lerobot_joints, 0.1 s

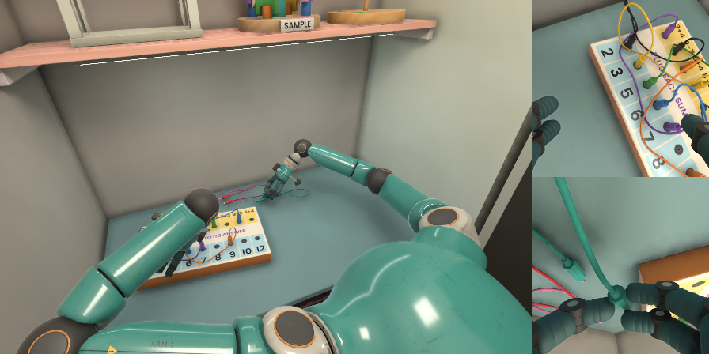R joints 98 51 -42 67 100 -74 -120, 688 -95 62, 16 65 -74, -89 43 19, 6, tips 0 -13 130, 12 12 132, -12 8 130. L joints 119 96 -61 134 80 -97 -159, 494 307 175, 51 24 -83, 67 -72 21, 107, tips 0 63 146, 12 -62 147, -12 -61 147. Torso joints 300. Base. Camera -77 373 716, 72 -44 -54, -55 -84 -4
{"right_j1.pos": 97.8, "right_j2.pos": 51.4, "right_j3.pos": -41.9, "right_j4.pos": 67.2, "right_j5.pos": 99.6, "right_j6.pos": -73.6, "right_j7.pos": -119.5, "right_grip.pos": 5, "right_thumb_x.pos": 0.0, "right_thumb_y.pos": -13.0, "right_thumb_z.pos": 129.6, "right_index_x.pos": 11.5, "right_index_y.pos": 12.1, "right_index_z.pos": 131.8, "right_middle_x.pos": -11.5, "right_middle_y.pos": 7.6, "right_middle_z.pos": 130.0, "left_j1.pos": 119.1, "left_j2.pos": 96.0, "left_j3.pos": -60.6, "left_j4.pos": 133.6, "left_j5.pos": 80.1, "left_j6.pos": -96.9, "left_j7.pos": -159.2, "left_grip.pos": 85, "left_thumb_x.pos": 0.0, "left_thumb_y.pos": 63.0, "left_thumb_z.pos": 145.7, "left_index_x.pos": 11.5, "left_index_y.pos": -61.7, "left_index_z.pos": 146.8, "left_middle_x.pos": -11.5, "left_middle_y.pos": -61.4, "left_middle_z.pos": 146.8, "t1.pos": 300.1, "forward.pos": 0.0, "left.pos": 0.0, "turn_left.pos": 0.0}

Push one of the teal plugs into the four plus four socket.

{"right_j1.pos": 104.2, "right_j2.pos": 54.3, "right_j3.pos": -46.4, "right_j4.pos": 74.1, "right_j5.pos": 94.7, "right_j6.pos": -75.0, "right_j7.pos": -114.1, "right_grip.pos": 2, "right_thumb_x.pos": 0.0, "right_thumb_y.pos": -11.7, "right_thumb_z.pos": 128.7, "right_index_x.pos": 11.5, "right_index_y.pos": 9.4, "right_index_z.pos": 130.6, "right_middle_x.pos": -11.5, "right_middle_y.pos": 7.4, "right_middle_z.pos": 129.9, "left_j1.pos": 119.1, "left_j2.pos": 96.1, "left_j3.pos": -60.6, "left_j4.pos": 133.6, "left_j5.pos": 80.1, "left_j6.pos": -96.9, "left_j7.pos": -159.2, "left_grip.pos": 85, "left_thumb_x.pos": 0.0, "left_thumb_y.pos": 62.3, "left_thumb_z.pos": 145.1, "left_index_x.pos": 11.5, "left_index_y.pos": -62.0, "left_index_z.pos": 146.7, "left_middle_x.pos": -11.5, "left_middle_y.pos": -61.7, "left_middle_z.pos": 146.8, "t1.pos": 300.1, "forward.pos": 0.0, "left.pos": 0.0, "turn_left.pos": 0.0}
